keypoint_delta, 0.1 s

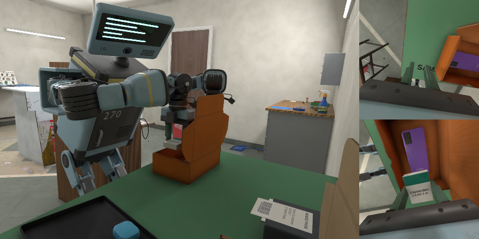R -3 240 776, -1 100 0, 84 1 -54, 55. L 152 236 1011, 0 100 0, -57 0 -82, 26. Base. Camera 358, 1 20 98, 100 -4 0

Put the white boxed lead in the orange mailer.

R530501541506500499498500503 L500500500500500501500500501 B500500500
